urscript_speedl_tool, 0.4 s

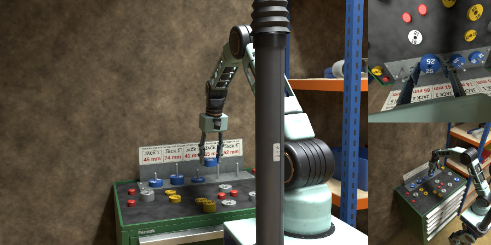R 93 324 1325, -8 98 18, -93 -1 -36, 57. Base. Camera 440, 0 13 99, 100 3 0

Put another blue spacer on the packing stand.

speedl(in_tool([-0.119, -0.128, 0.001, 0.02, 0.00, 0.08]), a=5)
rq_move(170)
set_base([0.000, 0.000, 0.000])
